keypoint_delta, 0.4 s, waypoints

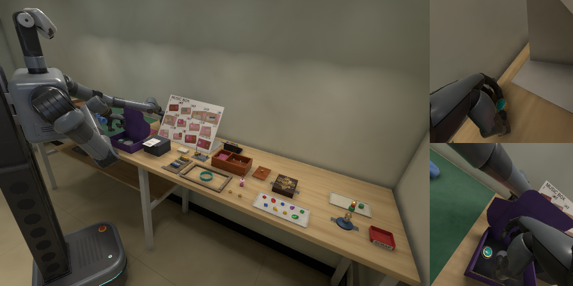R -554 571 1214, -2 100 4, 60 -2 80, 19, tips 17 21 108, 26 71 109, 6 44 75, -13 40 66. L -318 668 1540, 4 100 -2, -79 2 -61, 13, tips 17 -25 107, 26 -64 108, 6 -44 74, -13 -40 66. Base. Camera 670, 3 45 89, 100 -7 0

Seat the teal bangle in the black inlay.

R493500488498501496504500503t500500500i500500500m500500500r500501499 L500491499511500508490500492t500493499i499507498m500500496r500500496 B500500500
